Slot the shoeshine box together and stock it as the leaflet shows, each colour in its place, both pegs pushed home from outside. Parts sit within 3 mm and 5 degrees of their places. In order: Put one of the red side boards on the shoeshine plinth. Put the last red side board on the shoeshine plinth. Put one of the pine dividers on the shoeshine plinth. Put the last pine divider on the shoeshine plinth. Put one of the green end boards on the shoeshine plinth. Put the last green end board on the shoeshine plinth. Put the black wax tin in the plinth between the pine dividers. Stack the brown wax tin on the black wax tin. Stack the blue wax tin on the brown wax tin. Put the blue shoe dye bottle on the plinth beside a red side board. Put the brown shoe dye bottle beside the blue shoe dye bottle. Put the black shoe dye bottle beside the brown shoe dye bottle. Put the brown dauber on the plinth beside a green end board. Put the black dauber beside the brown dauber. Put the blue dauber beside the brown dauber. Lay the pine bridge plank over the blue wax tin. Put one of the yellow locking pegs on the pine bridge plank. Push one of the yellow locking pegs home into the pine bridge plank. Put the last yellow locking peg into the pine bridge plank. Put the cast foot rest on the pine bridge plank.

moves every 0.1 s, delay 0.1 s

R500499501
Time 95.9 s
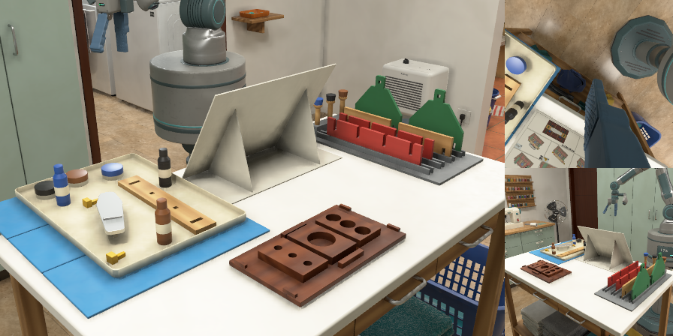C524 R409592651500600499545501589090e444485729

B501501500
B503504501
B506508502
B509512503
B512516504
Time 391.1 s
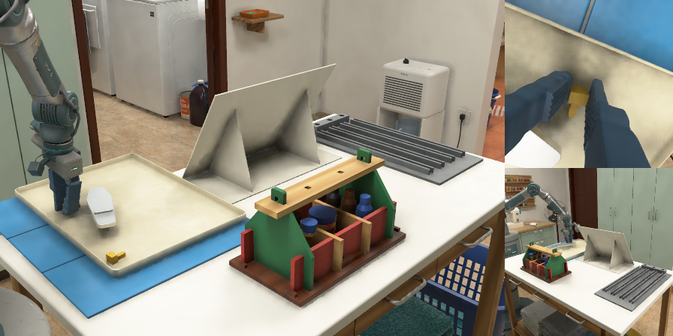C524 R389661548490599510427486567019e397529475

R500488498
R502476498
R509464493
R518459487
R531466479
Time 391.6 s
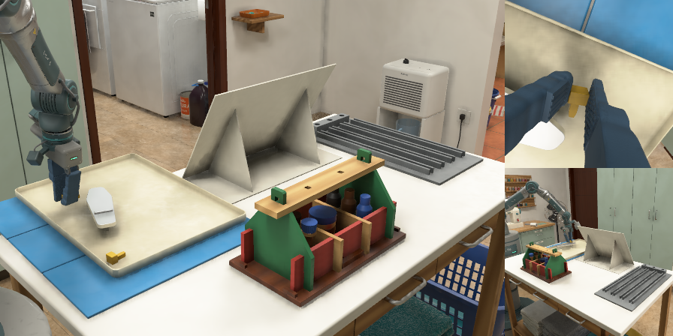C524 R391650547490599510427486567019e399520468

R541477473
R546484470499501500500
R546485469
R546485468
R546485468
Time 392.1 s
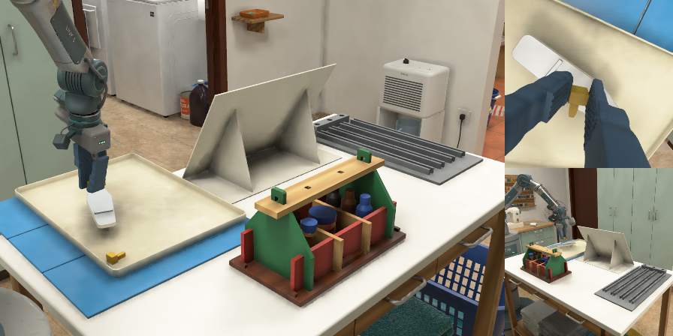C524 R413639533490599510428485568019e411508457

R546485469499501500500
R546485469
R546485469
R546486469
R546486469499501499500
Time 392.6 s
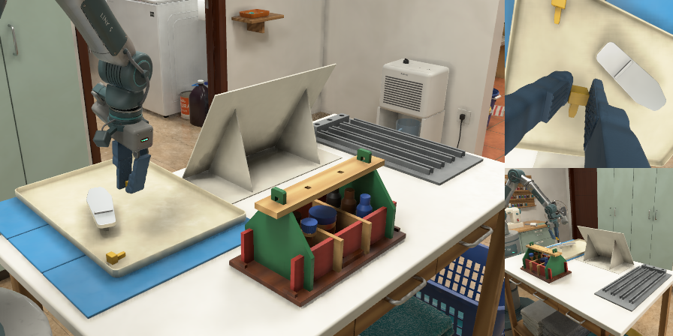C524 R438631517489599510428485568019e423501445

R547485469
R546485469
R546485469500501500500
R546485469
R547485469
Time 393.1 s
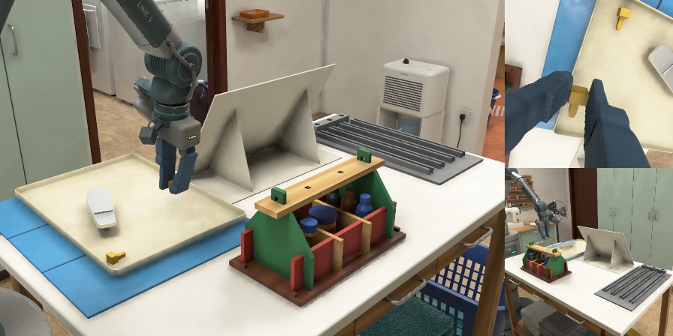C524 R466623500489599510430485569019e432497434

R547485470499501499500
R546486470
R546486469
R545486470
R541490473500501500500
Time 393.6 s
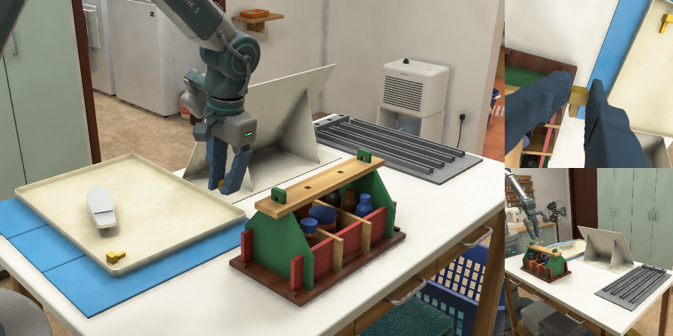C524 R488617485490599510430486570019e441497425

R534496477
R521508485
R509516494
R501513499
hold
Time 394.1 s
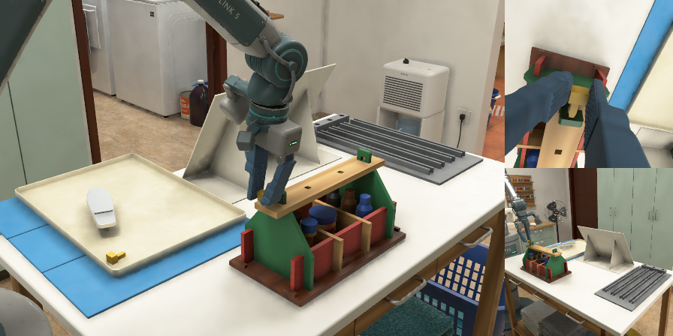C524 R501620477489599510431486571019e447500424

R498498499500500499500
hold
R499499500
R499501501501500501500
R499502502503500502500
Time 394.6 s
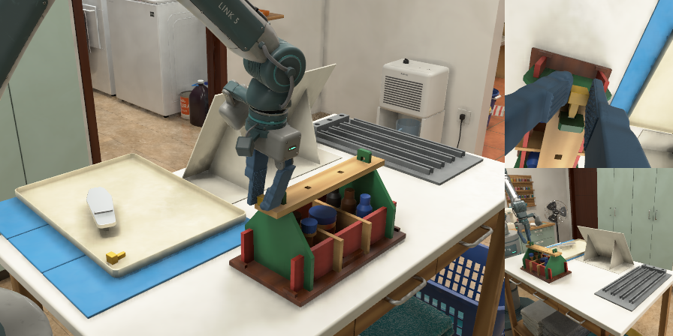C524 R501620477490599510431486571019e447500424

R500502501
R500501500501500501515
R499500499500500500509
hold
hold
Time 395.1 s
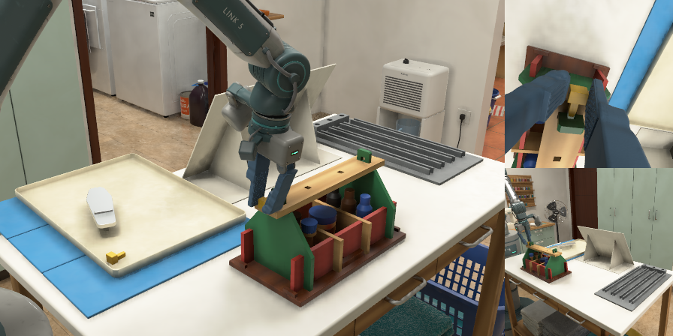C524 R501621478488599512431483570034e448500424

R499499500
hold
R498499500
R497498499
R494498498
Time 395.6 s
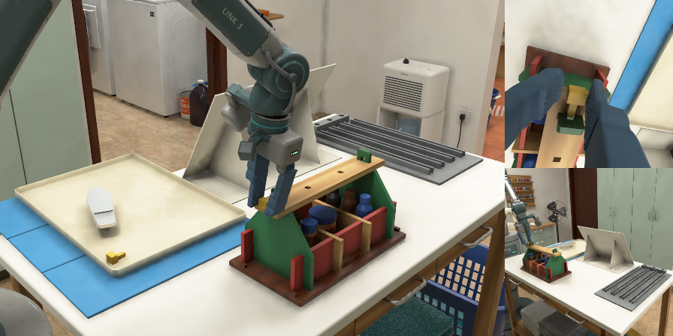C524 R501621478488599512431483570028e448500424

R489498493
R487498487
R497497483499501498500
R508497483498501497500
R510497490
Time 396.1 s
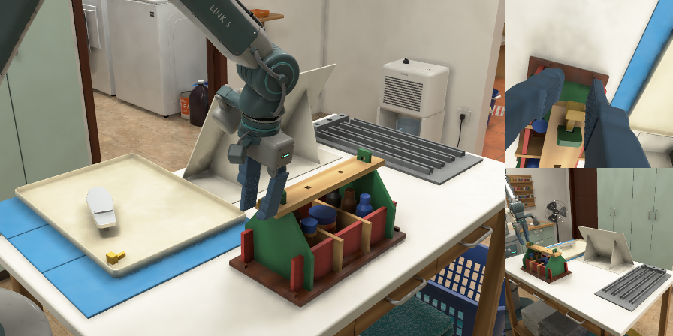C524 R500621471491599511431486571028e446497421

R506498498
R503499504499500500500
R503499505
R504499505
R505499505
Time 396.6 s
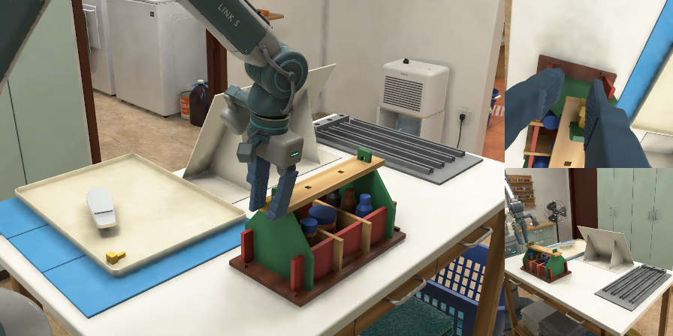C524 R502621473491599510431487571028e447499422

R506499506
R508499508
R510500510
R510501510
R506501506
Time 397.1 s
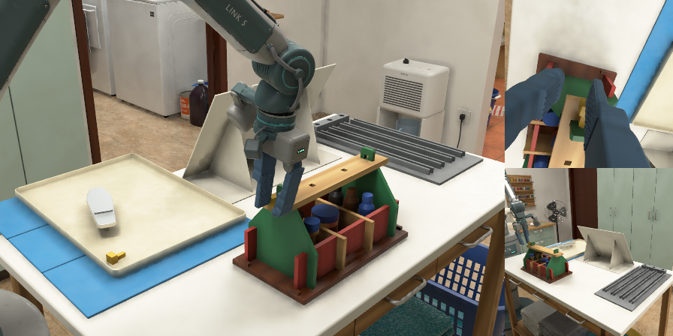C524 R505621476490599509431487571028e450501424

R502499502
R499499499
R496497498
R490488503
R485480508
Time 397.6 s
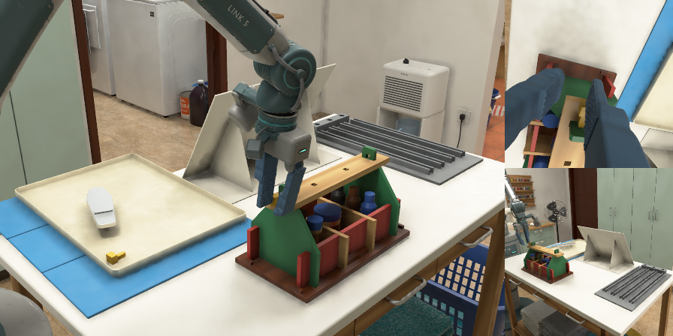C524 R504619476491599510431487571028e448500423

R487483507
hold
hold
hold
hold
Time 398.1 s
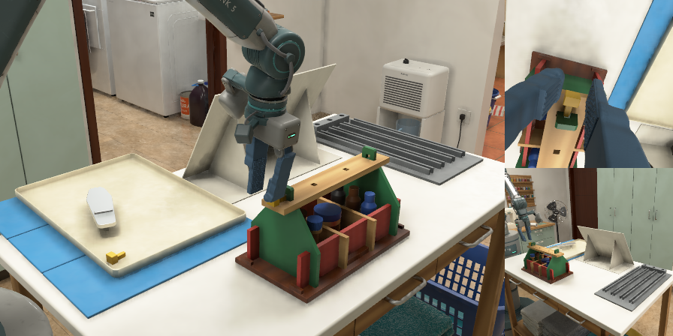C524 R501615478491599510431487571028e445498423

hold
R498499499
R497499500
hold
hold
hold
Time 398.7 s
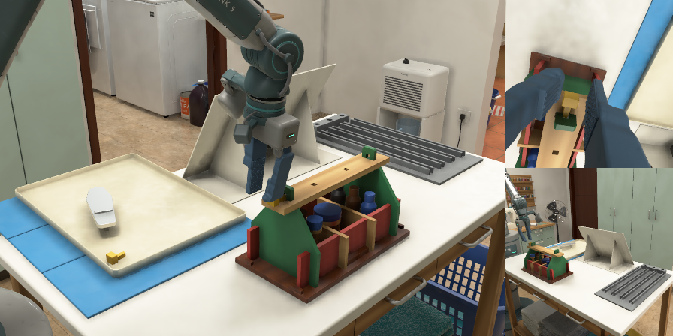C524 R501615478491599510431487571028e445498423

R505500490
R509503483
R508510487501499500500
R503516497
R501512503
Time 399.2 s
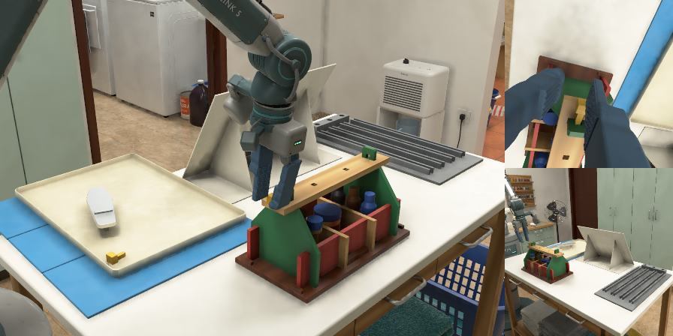C524 R504618474491599511431486571028e448499422

R502503504
R504498504
R504498504
R504499505
R505499506
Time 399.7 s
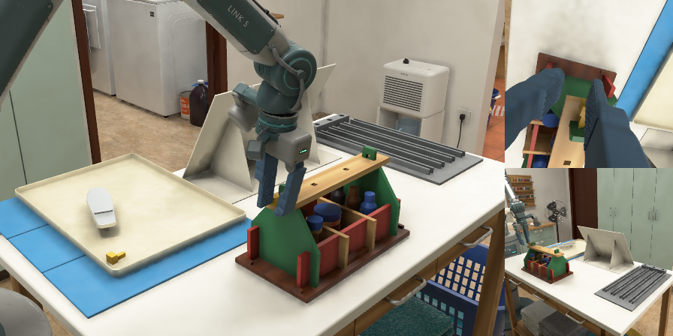C524 R506620476491599510430486571028e450501424

hold
hold
R497498497
R494497496
R488488502
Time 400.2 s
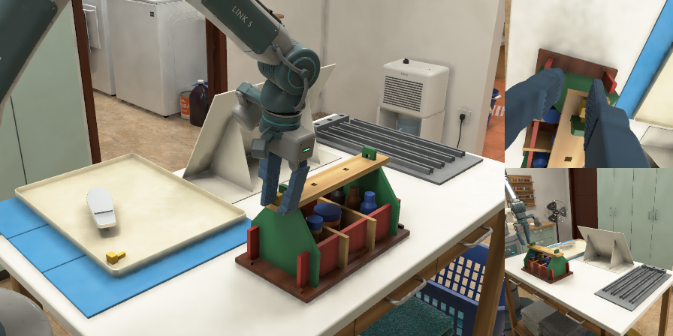C524 R507620477491599511431486571028e450501424

R485480509
R488484508
hold
hold
hold
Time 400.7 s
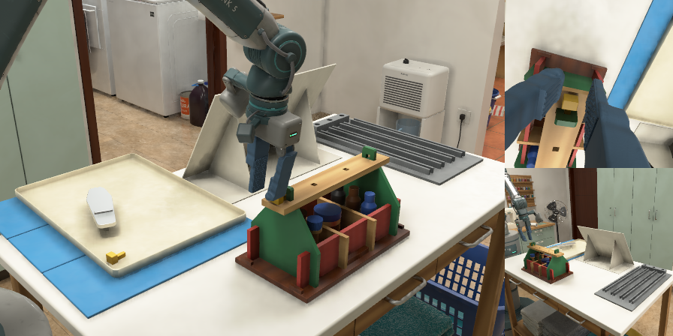C524 R502615479491599510430486571028e446498423

hold
R499498499
R502499496
R508502490499501500500
R510507489
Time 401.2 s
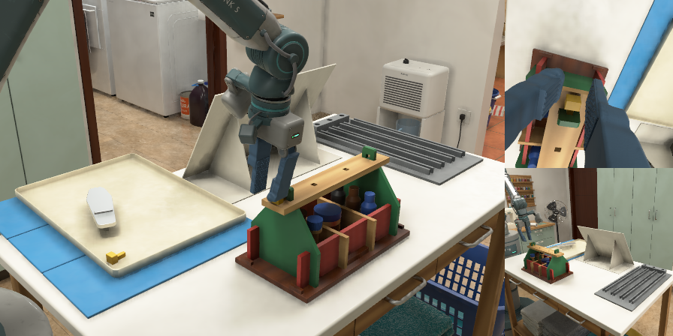C524 R504616477491599510431487571028e447499423

R507514494
R503513500
R501507503
R502500504
R504498504
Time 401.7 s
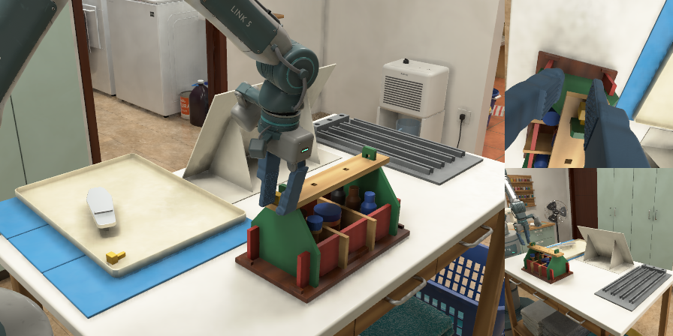C524 R507621477491599510431487571028e450502424

R505499504
R504499504
R502499503
R501499502
R501499501
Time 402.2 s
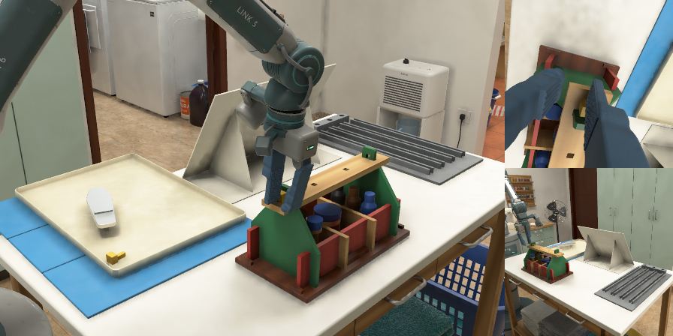C524 R509621479491599510431487571028e452503426

hold
R498498499
R496498497
R491493499
R486483506
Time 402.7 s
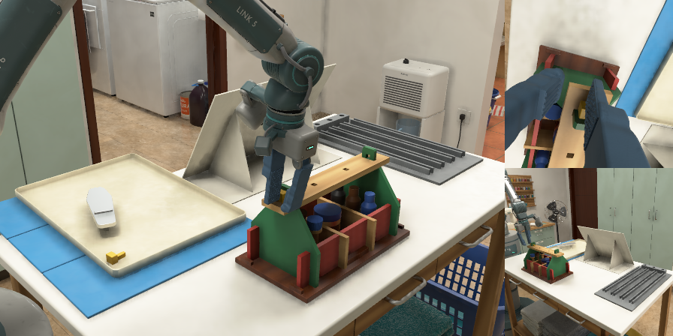C524 R508620479491599510431487571028e451502425

R486481509
R492489505
R497497501
hold
R499499499
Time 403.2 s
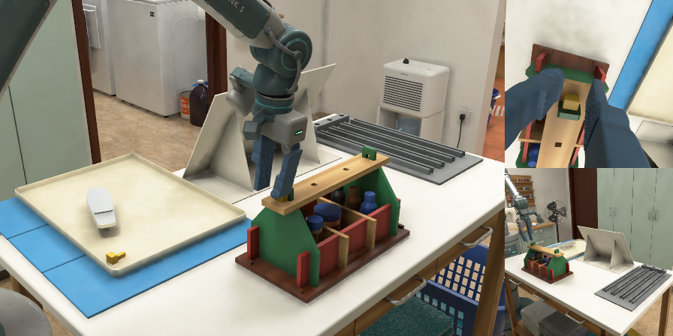C524 R504615482491599510431487571028e447500425

R499497499
R499493499
R495489500500500500497
R488486501
R476493504500499500500
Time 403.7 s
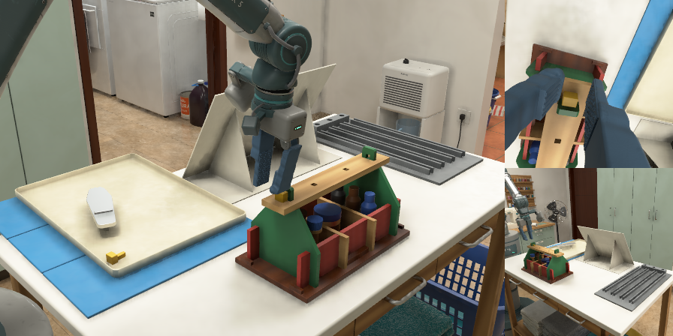C524 R502611482491599510431487571026e445498424

R463507507500498500500
R454519509500498500500
R450523510500498500500
R450523510500498500500
R450522509500498501500
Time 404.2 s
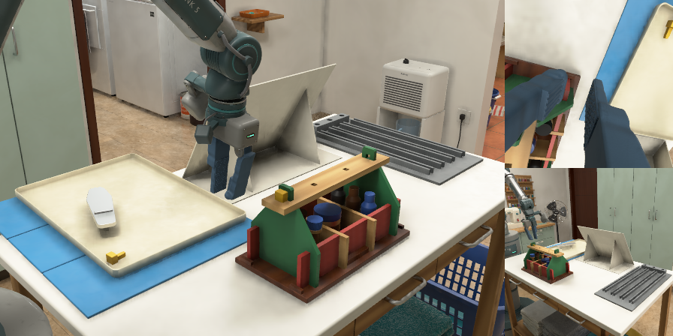C524 R479621486491599509429487569025e436495427

R449523509500498501500
R449523509
R450523509501498500500
R450523508
R450523509501498501500
